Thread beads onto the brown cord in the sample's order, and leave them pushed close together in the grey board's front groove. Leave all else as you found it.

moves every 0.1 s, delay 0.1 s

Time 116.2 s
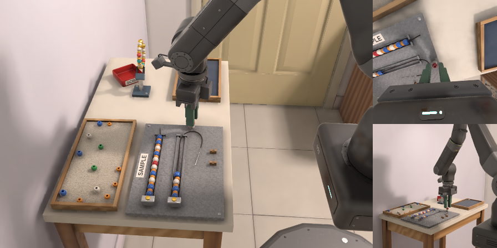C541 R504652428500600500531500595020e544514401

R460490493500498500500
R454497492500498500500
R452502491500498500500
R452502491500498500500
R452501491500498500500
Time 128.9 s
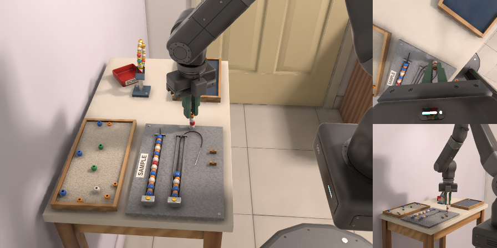C541 R504649430499600500587501549011e546513402

hold
R501499499
hold
hold
R501501500
R502503500500501499508
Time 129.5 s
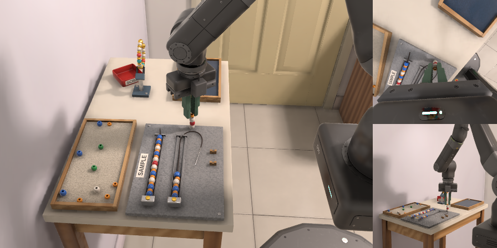C541 R503649429499600500587501549011e546512401

hold
hold
hold
hold
hold
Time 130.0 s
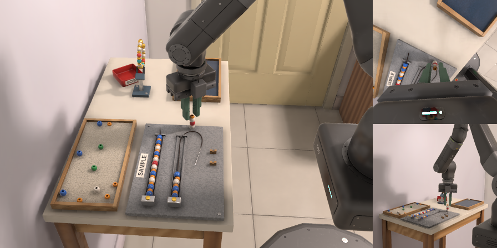C541 R504650429500600500587500549019e545513402

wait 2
R501489499
R501479498498501500500
R504482491492508499500
R505492483486516498491
R505500478482521498500
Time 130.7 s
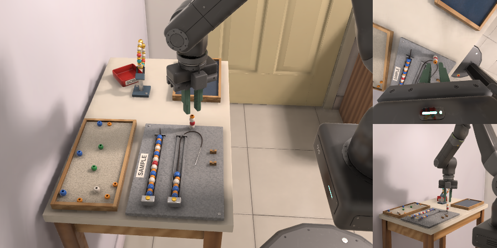C541 R505644427501600492591502541019e549510401

R505503477480522498500
R506504477480522497500
R506504477480521497500
R506505477480521498500
R506506479480521498500
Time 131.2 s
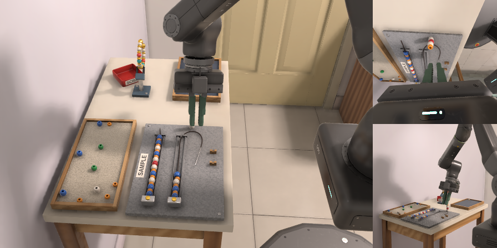C541 R507646415495591459600506501010e548512408

R506510482480519498500
R505515485480515500500
R504519491484509501500
R502518497489503502500
R501511499494500501500
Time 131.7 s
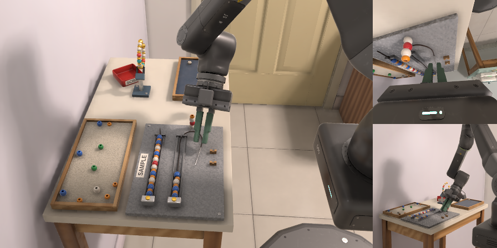C541 R509653407482573434596500473010e542521421

R501503500
hold
hold
hold
R501502499
R501505498
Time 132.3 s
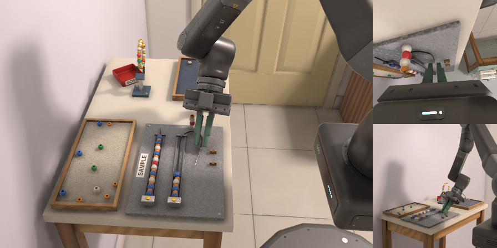C541 R509655407481571432596500474010e540525424

R501505498
R501504499
hold
hold
R501501500501500500490
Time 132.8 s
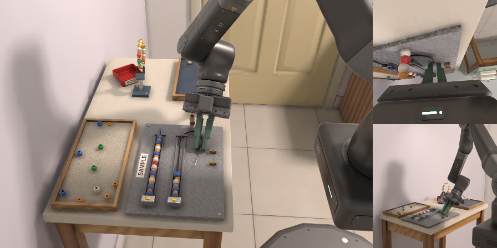C541 R509657407482570432597500474010e538526425

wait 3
R501501499
hold
hold
R502491499502497503500
R502482499504494506500
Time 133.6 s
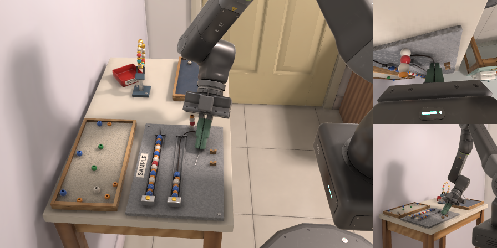C541 R509657407481571432597500474001e538526425

R502476500508489510500
R502476502511484513500
R502478503512482516500
R502481504512481516500
R502482504512481516500
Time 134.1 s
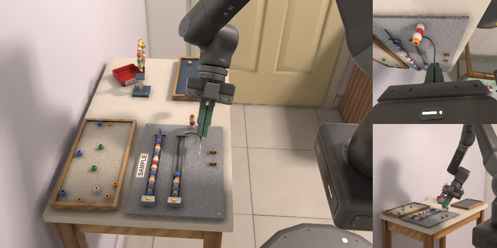C541 R509647408481577439598522497001e548515417

R502481504512481516500
R502482505512481517500
R501483505512480517500
R501486505512481516500
R500488506512481516500
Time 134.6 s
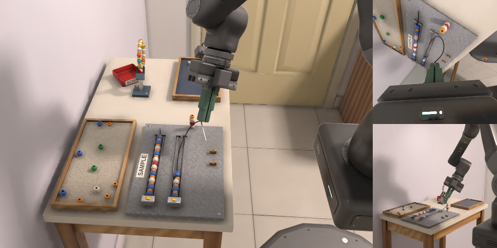C541 R510637411477583450581545538001e559507410

R500492508513481517500
R500495509513481517500
R500498509512481516500
R499499510512481516500
R498499510512481517500
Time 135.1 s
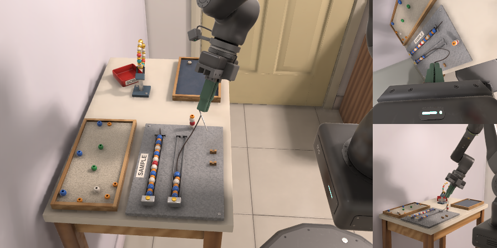C541 R510634415467585460546552572001e565503407

R498499510512481517500
R498499510513481516500
R498499510513481516500
R498499510512481517500
R498499511512481517500
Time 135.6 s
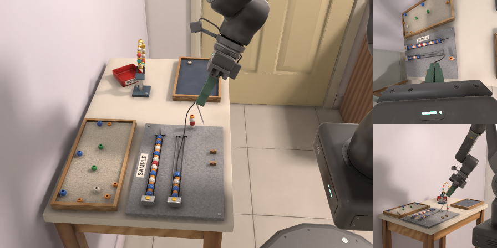C541 R508633421455582465502540592001e567503409

R497498511513480517500
R497498510513480517500
R497498510512482516500
R497499509511483515500
R498502506508487511500
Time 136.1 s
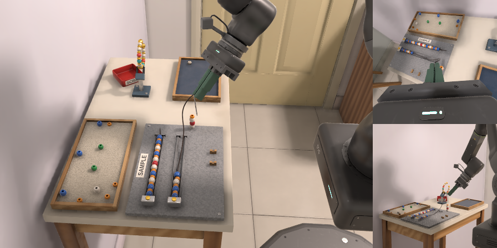C541 R507633427443574465461513591001e568504416

R499505504505492507500
hold
R500501499501499501500
hold
hold
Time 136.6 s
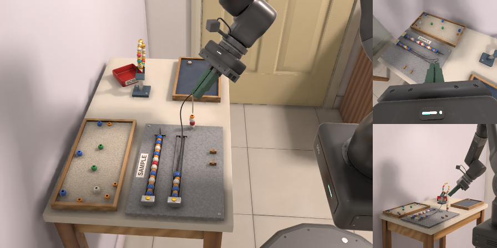C541 R506634429439571463448500586001e566507421

hold
hold
hold
hold
R500501499
R500504499501500500500
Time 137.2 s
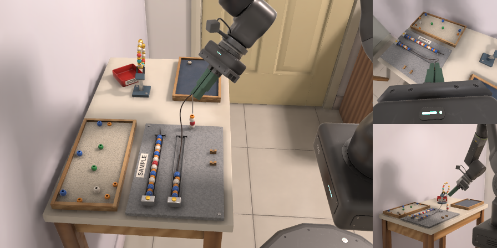C541 R506634429439571463448500586001e566507421

R500506499
R501508499
R501510499
R501513499
R500514499
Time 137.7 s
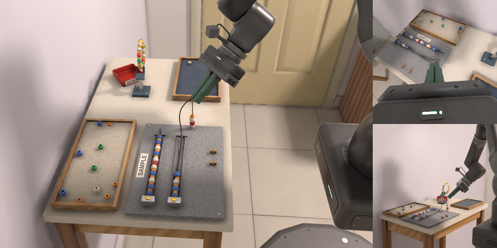C541 R506638429439571464448499586001e563509423

R500515500
R501514500
R501512499
R500506499500502497500
R500501499501504492500
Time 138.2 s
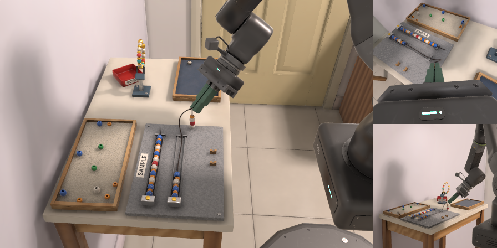C541 R506646429439571464448499585001e558514428

R500499498501505487500
R499499498501506484500
R498500499502508483500
R499500499503508482500
R499501499503508482500
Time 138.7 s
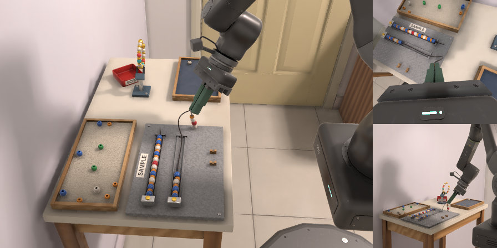C541 R505646429454584470458509590001e557510419

R498501499504508483500
R498502499504508483500
R498502499504507482500
R499503499505507482500
R499504499505507483500
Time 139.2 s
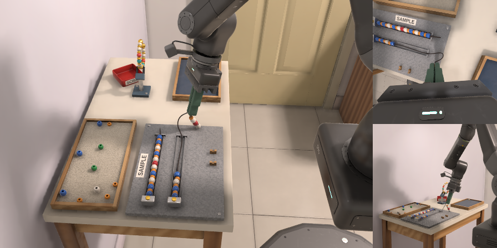C541 R504647428481596480474515596001e551511409

R499504499505506483500
R499504500506506482500
R499505499507506482500
R500505499507505483500
R500505499506505483500
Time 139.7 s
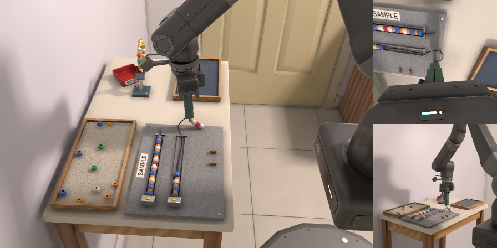C541 R503650428511599491490510599001e541516404

R500505499506504483500
R500506499507503483500
R500506499506503482500
R500506499504502482500
R501506500501501481500
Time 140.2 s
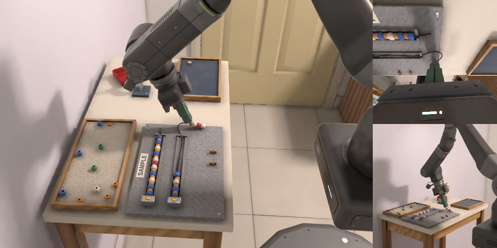C541 R502653428542591500499501600001e528527401

R502506500500500481500
R501504500500499482500
R501500501502496483500
R500496504503492484500
R500493506504489486500
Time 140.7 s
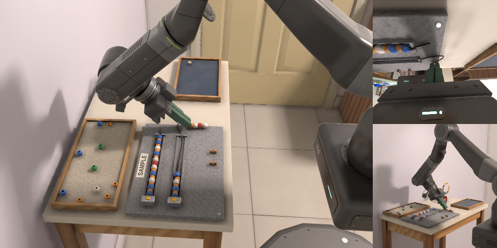C541 R502655428570571503497499600001e516543401

R500491507504487487500
R500490507504486487500
R500490507505486487500
R502490508505486488500
R502490508504486488500
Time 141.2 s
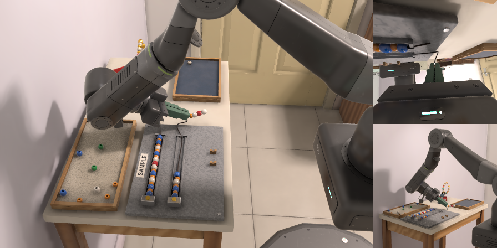C541 R501651432582551525473495596001e510552396

R503490509504486487500
R503490509505486487500
R503490509505486487500
R504490509504487488500
R504492507503490490500
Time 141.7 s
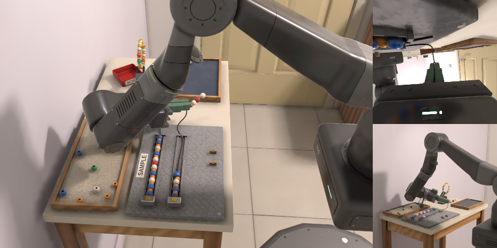C541 R502646437582528550449497586001e508557391

R503494505503493493500
R501497503502496496500
hold
R501499500
hold
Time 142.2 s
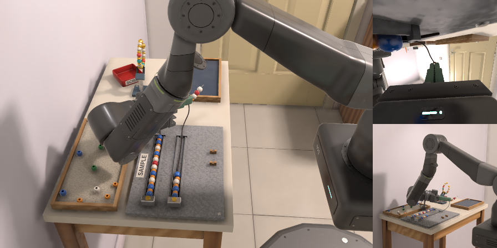C541 R503643439578517560439501579001e507558390

hold
hold
hold
R502500501
hold
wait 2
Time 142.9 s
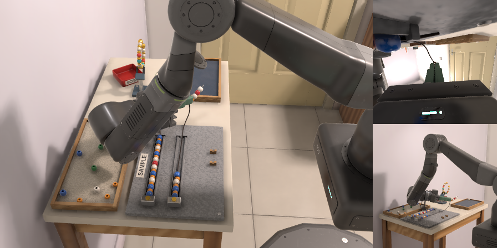C541 R504643440578517560439501579001e507558390

R501501498499502503500
R502504497497505506500
R503508496494509510500
R504511495493513514500
R505513494492515516500
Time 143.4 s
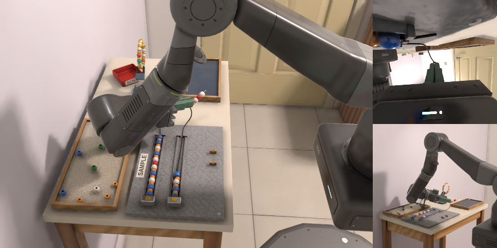C541 R504646438581529551447499585001e508556391

R506513494491516516500
R506512491492516516500
R506510488494517516500
R505509482495516515500
R504507480496515513500
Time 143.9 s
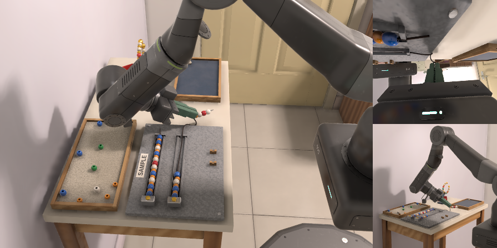C541 R507653433579558521475499597001e513548398

R503505482498513510500
R503504486499510508500
R502504492499506506500
R502504496499504504510
R502503499499502502508
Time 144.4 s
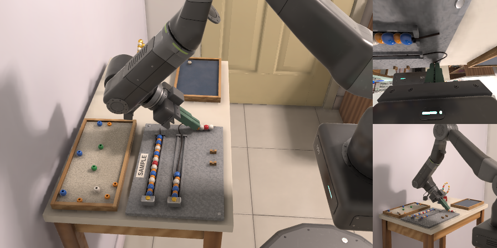C541 R508656426571570505493500600001e517541399

hold
hold
hold
hold
hold
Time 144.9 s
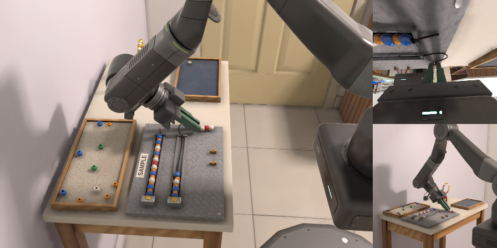C541 R508656426571571504494500600009e517541399

hold
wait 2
R501491500500500502500
R501484500500500504500
R503486500500500512500
R505493500499500519500
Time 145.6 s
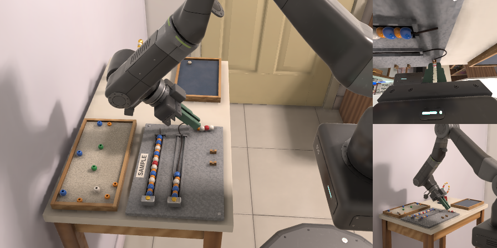C541 R508653426568573504494500600009e520538399

R506496500498501524500
R505497500498501526500
R505498500498500526500
R505498500499500526500
R504498500499501524500
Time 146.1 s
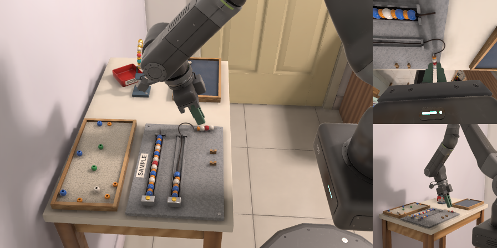C541 R510651426533594502495500600009e536519400

R503497500499500521500
R502498500499500515500
R502499500499500509500
R501500499500500504500
hold
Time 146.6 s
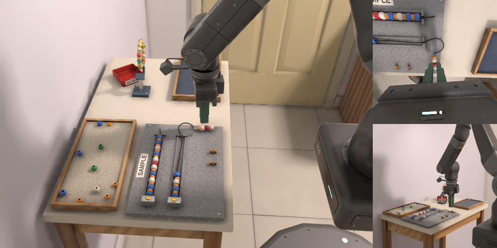C541 R512650426501600500495500600009e548511400

hold
hold
hold
R509502500
R518505501499499500500
R524510501499498500500
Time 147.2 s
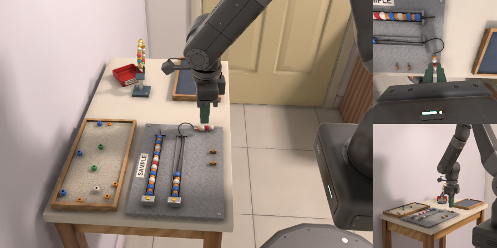C541 R513651426500600500495500600009e548511400

R523514501500498500500
R513515501
R503513500
R499508499
R500503499
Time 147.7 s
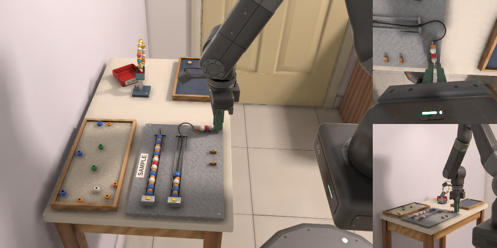C541 R521658427500600500493500600009e545513403

hold
R501499500500500500491
hold
hold
hold
hold
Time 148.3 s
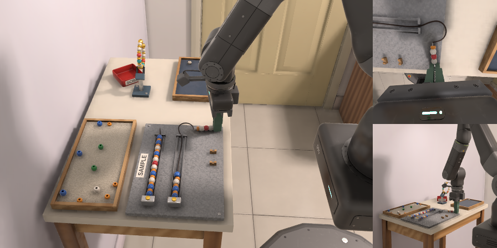C541 R521659427500600500493500600002e544514403

hold
R501489499
R501477500501498499500
R499464502504493495500
R497456504506488490500
R494454505509484485500
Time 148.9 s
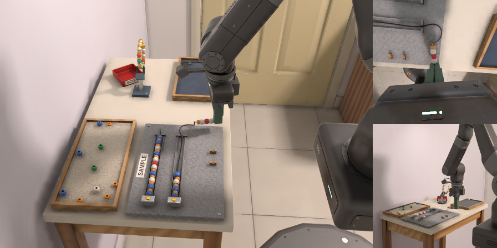C541 R520650427503600502488498599001e551509400

R493456505510481483500
R491457505511480483500
R491457504511480482500
R490457503511481482500
R488458502511481482500
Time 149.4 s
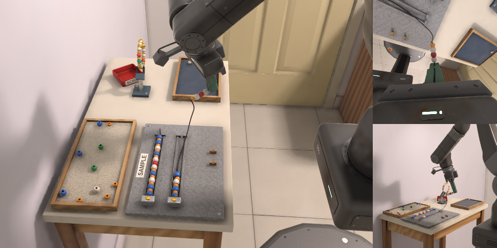C541 R516626430528593525455490589001e558504392

R487458501511480483500
R486459500511480483500
R486461500510481483500
R487466499509483484500
R490475499507487488500
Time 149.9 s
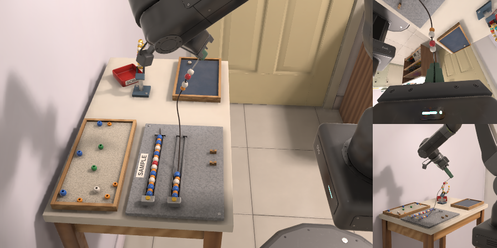C541 R509604430541574553424495565001e556505385

R494485498505492493500
R498493500503496497500
R501499501501499499500
R503508506498504501500
R505518512495509504500
